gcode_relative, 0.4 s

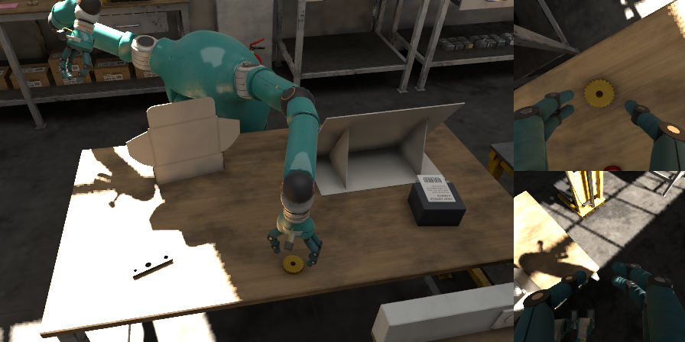R 401 -259 260, 57 0 -82, -1 -100 0, 36, tips 0 -27 145, 12 26 147, -12 26 147. L 536 621 55, -1 1 -100, 18 -98 -1, 72, tips 0 45 145, 12 -44 147, -12 -44 146. Base. Camera 1141 869 902, -65 -38 -66, -50 86 0

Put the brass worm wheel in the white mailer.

T1 G91 G1 X0.0 Y0.0 Z0.0 A0.0 B0.0 C0.0 S36.3
T2 G91 G1 X-1.0 Y0.9 Z-34.5 A0.0 B0.0 C0.0 S72.8
